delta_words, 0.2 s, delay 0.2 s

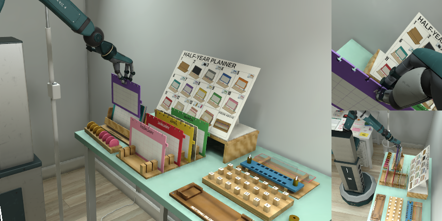R -155 354 1315, 9 99 10, 82 -14 56, 0, tips 15 42 124, 22 52 126, 6 54 125. Base. Camera 603, 2 34 94, 100 -5 0

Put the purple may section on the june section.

R left 8 down 60 near 3 tipaway 0 open 1t508536479i497474486m499488494 B500500500
